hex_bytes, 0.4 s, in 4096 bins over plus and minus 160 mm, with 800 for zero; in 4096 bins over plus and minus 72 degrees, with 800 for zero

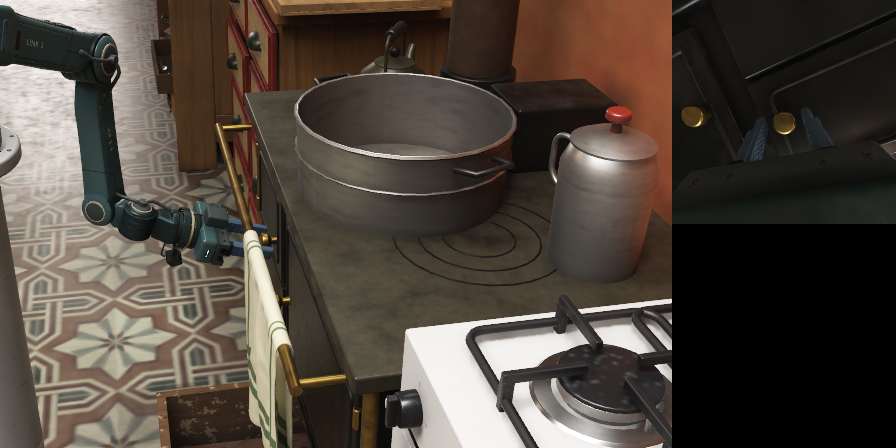R -106 808 1372, 91 32 28, -23 -18 96, 48. Camera 1387, 1 49 87, 100 -3 0

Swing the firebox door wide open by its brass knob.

7FD7FE84180380C801974
